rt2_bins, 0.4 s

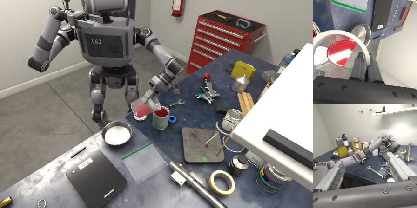R 270 2 1323, 24 97 -7, 97 -24 5, 94. L 600 270 1098, 39 -62 -69, 40 -56 73, 9. Camera 1216 273 1668, -72 6 -69, 1 100 7

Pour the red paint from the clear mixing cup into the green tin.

0 128 128 128 128 128 128 0 128 137 130 86 124 127 254
